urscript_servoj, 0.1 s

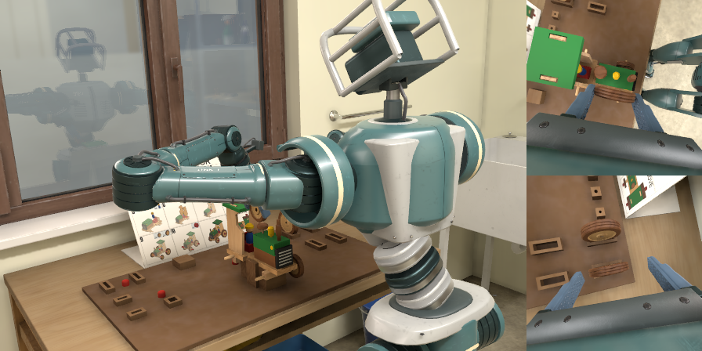R joints 86 49 -94 77 107 -59 -71, 587 -235 129, 23 42 -88, 97 1 26, 106. L joints 105 70 -93 137 108 -69 -24, 321 157 237, 8 -43 -90, -100 -2 -8, 62. Torso joints 352. Base. Camera -710 852 640, 79 -55 -25, -58 -81 -4
servoj([1.4984, 0.8504, -1.6380, 1.3496, 1.8590, -1.0305, -1.2360]) # right
rq_move(8) # right
servoj([1.8393, 1.2211, -1.6213, 2.3878, 1.8821, -1.2041, -0.4134]) # left
rq_move(110) # left
set_torso([0.352])
set_base([0.000, 0.000, 0.0000])

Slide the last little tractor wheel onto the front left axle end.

servoj([1.7404, 1.3614, -1.6734, 2.4213, 1.8198, -1.1821, -0.5377]) # left
rq_move(135) # left
